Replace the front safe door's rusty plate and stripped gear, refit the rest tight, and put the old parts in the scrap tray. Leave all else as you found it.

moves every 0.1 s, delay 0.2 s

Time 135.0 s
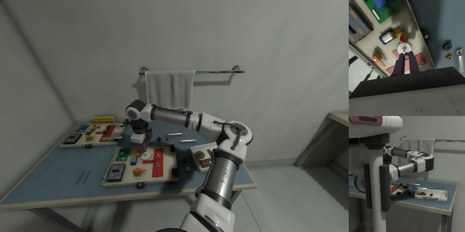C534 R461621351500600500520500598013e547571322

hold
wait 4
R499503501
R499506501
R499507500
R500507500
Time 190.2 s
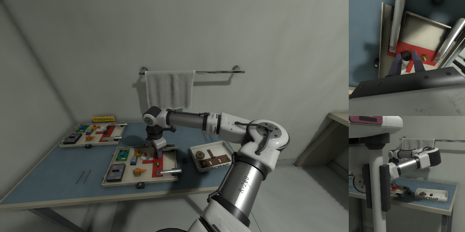C534 R477626349500600500564500423029e559561310

R500500500500438500500e501514503
R500500500500438500500
R500500500499438500500e500512503
R500500500499438500500
R500500500500438500500e500511502
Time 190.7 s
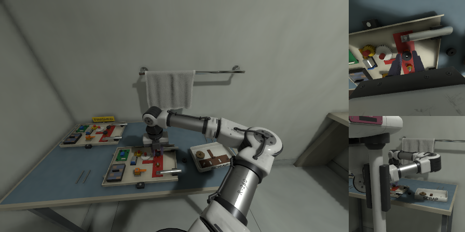C534 R477626349500600500597500524029e560569311

R500500500500438500500
R500500500499438500500e500509502
R500500500499439500500
R500500500500439500500e499510502
R500500500500438500500e500508501
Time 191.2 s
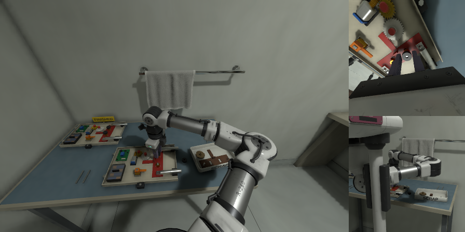C534 R477626349500600500531500595029e560575312

R500500500500438500500
R500500500499438500500e499509502
R499500500499438500500
R500500500500438500500e499506501
R500501500500438500500e500502500
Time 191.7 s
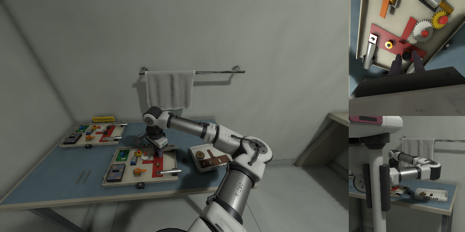C534 R477627349500600499421500561029e560581313

R500500500500438500500e501488498
R500499500499438500500e502489498
R501500500499442500483
R500500501500463501500
R499500500500486501500
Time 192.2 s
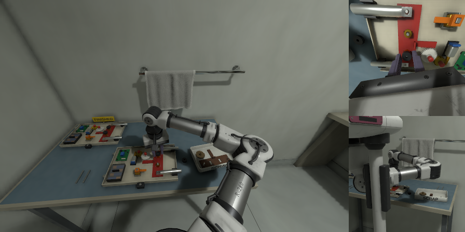C534 R478626349501600500406500466029e560579313

R500500500500498500500
hold
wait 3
R500500500500525500500e500492499
R500500500500550500500
R500500499500561499500
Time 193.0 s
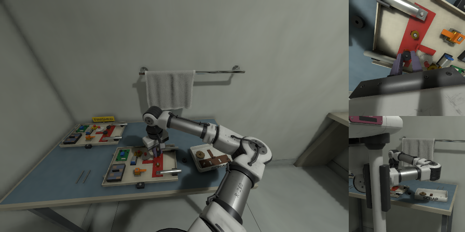C534 R477626349500600500422500437022e560581313

R500500499500561499500e500489499
R500500499500562499500
R500500499500562499500e499487499
R499500499500562499500
R499500499500562500500e500488498
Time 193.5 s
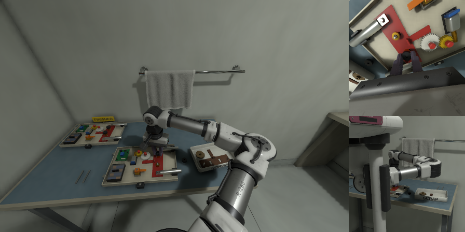C534 R478626349500600500406500533022e560576312

R499500500500562500500
R499500500500562500500e500489498
R499500500501562500500e500486497
R499500500501562500500
R499500500501562500500e498487498
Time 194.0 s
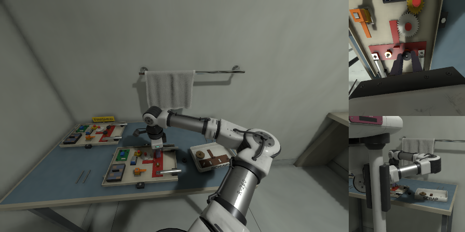C534 R478626349500600500489500599022e560570312

R499501500501562500500e498484497
R499501500501562500500
R499501501500561500500e496485498
R499501501500561499500
R499501501501562499500e495481497
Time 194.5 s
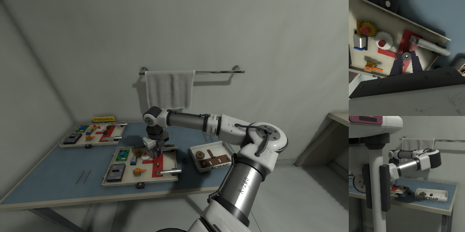C534 R478626349500600500585500553022e560563310

R499501501501562499500e498493499
R500501501501562499500
R500501501500562500500
R500501501500562500500e501503501
R500501500501562499500
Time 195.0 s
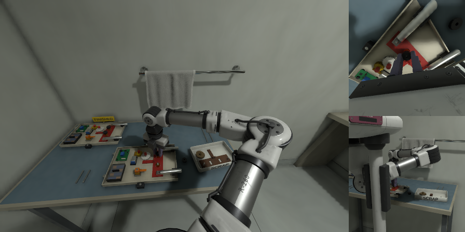C534 R477626349500600500585500448022e558557309

R500501500501558499510
R500501500500537500507
R500501500500515500500
hold
R500500500
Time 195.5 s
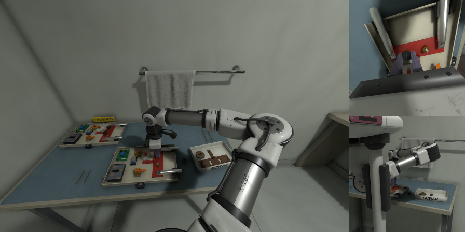C534 R477626349500600500504500400022e558555309

hold
hold
hold
R500500500500476500500
R500500500500453501500
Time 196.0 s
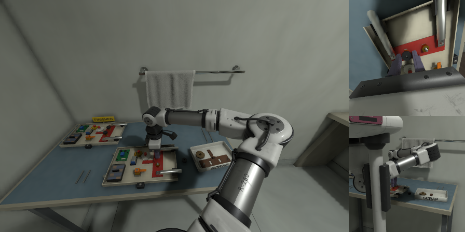C534 R477626349500600500501500400029e558555309

R500500500499443501500e504517503
R500500500499442500500
R500500500500442500500e501515504
R500500500500442500500
R500500500500442500500e501513503
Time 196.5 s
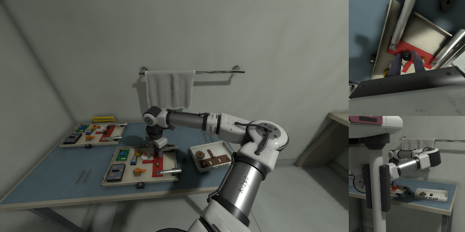C534 R477626349500600500576500435029e559562310

R500500500499442500500
R500500500499442500500e501510502
R500500500500442500500
R500500500500442500500e502510501
R500500500499442500500
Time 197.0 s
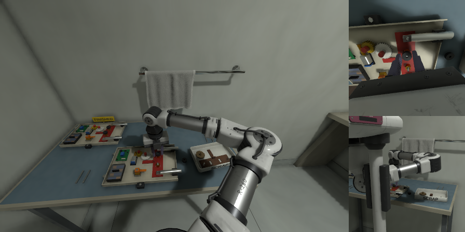C534 R477626349500600500594500533029e560569311

R500500501499442500500e500509502
R500500501500442500500
R500500500500442500500e501509501
R500500499500442500500
R500500500499442500500e501509501
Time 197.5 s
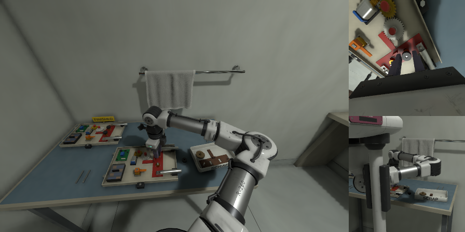C534 R477626349500600500518500598029e560574312

R500500500499442500500
R500500500500442500500e500508501
R500500500500442500500
R500500500500442500500e499506501
R499501500499446500483
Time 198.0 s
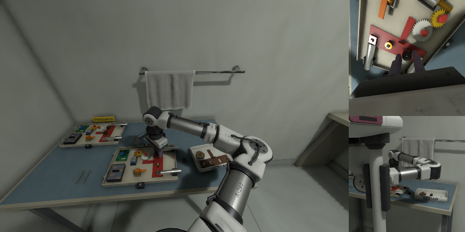C534 R478627349500600500424500564029e560580313

R500500500500465500500
R500500500500486500500
hold
hold
hold
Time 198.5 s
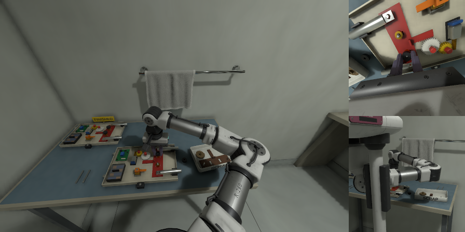C534 R477626349500600500400500507023e560583314

R500500500500525500500e501494499
R500500500500550500500
R500500500501561500500e501489498
R500500500501562500500
R500500500501562500500e501490498
R500500500501562500500
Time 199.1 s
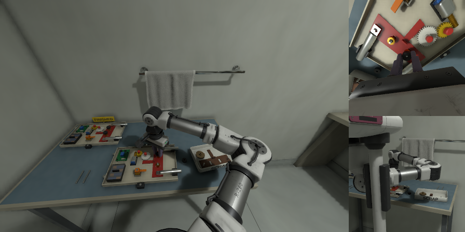C534 R477626349500600500420500559023e560580313

R500500500501562500500e501490498
R500500500501562500500
R500500500501562500500e500489498
R500500500501562499500
R500500500501562499500e500488498
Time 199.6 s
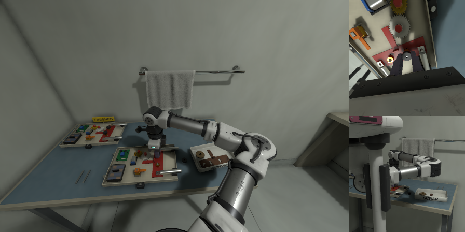C534 R477627349500600499519501598023e560575312

R500500500501562499500e499486498
R500500500501562499500
R500500500501562499500e498485498
R500500500500562499500
R500500500500562499500e499484497
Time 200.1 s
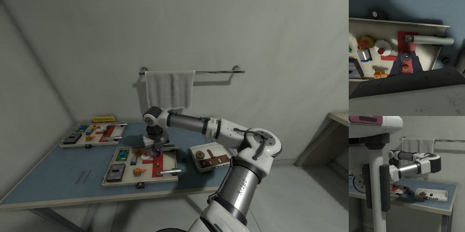C534 R477626349500600500593500536023e560570311

R500500500500562499500
R500500500500562499500e497482497
R500501500500563499500
R500501500500561500500
R500501500501547500500e497487497
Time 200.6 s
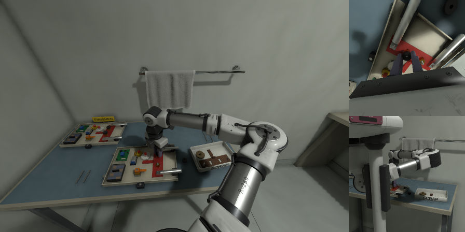C534 R477626349500600500566500425023e559562310

R500500500501529500500
R500500500500514500500
hold
hold
R500500500500500499510
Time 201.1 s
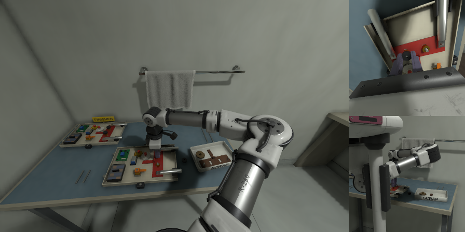C534 R477627349500600500503500400023e558556309

R500500500500500499507
hold
hold
hold
hold
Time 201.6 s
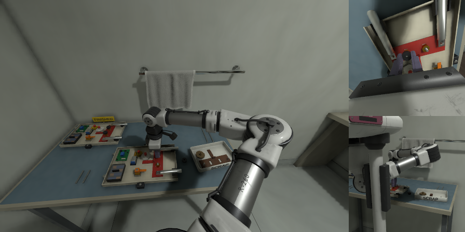C534 R477627349500600500501500400023e558556309

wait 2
R500500500500478500500
R500500500499456501500e503512502
R500500500499447501500
R500500500500446500500
R500500500500446500500e502513503
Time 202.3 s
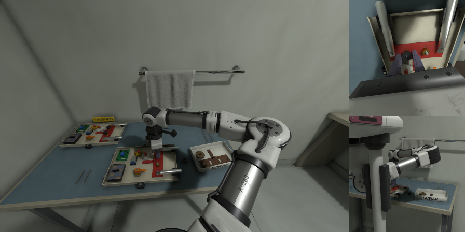C534 R477626349500600500531500405029e559559309

R500500500500446500500
R500500500500446500500
R500500500499449500483e502511502
R500500500499467500500
hold
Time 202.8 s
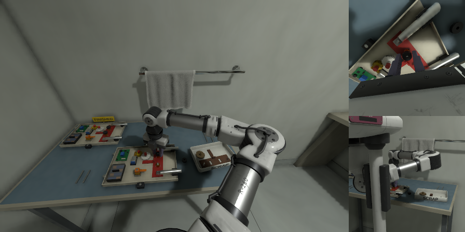C534 R477626349500600500596500473029e560567311

hold
hold
hold
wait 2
R500500500501513500500
R500500500501525500500
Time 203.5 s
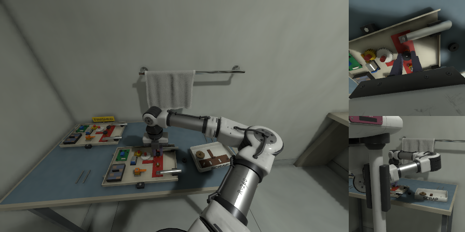C534 R477626349500600499600500501022e560568311

R500500500500520500500
hold
R500500500500504500500
hold
hold
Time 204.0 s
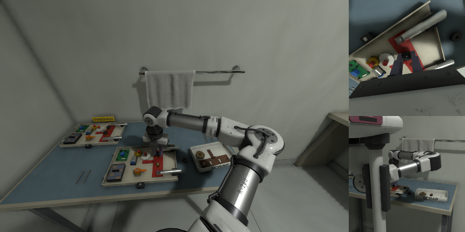C534 R477626349500600500598500479022e560567311

R500500500500502500512
hold
hold
hold
hold
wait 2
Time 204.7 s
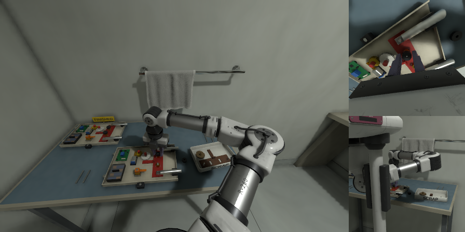C534 R477626349500600500597500478034e560567311

hold
R501490500
R503481500500498500500e501490496
R508481499500486500500e505493493
R514488498500472500500e510501490
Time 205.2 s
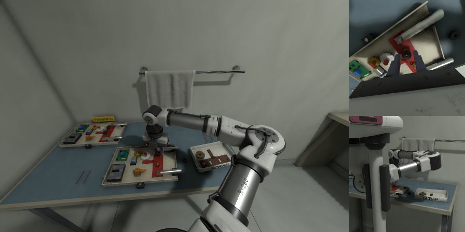C534 R478624349500600500597500477034e560566311

R522494497499458500500e515511487
R529497497499449500500e519516483
R531498497500445500500e521518480
R531500497500444500500e520517479
R531500496500444500500e518518479
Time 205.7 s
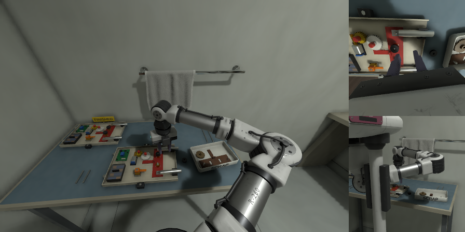C534 R488619348500600500591500542034e566568305

R531501496499445500500e516506477
R529502497500445500500e514498476
R527505497500446499500e512505480
R522509497500455499500e510514485
R517514498500468500500e508514487
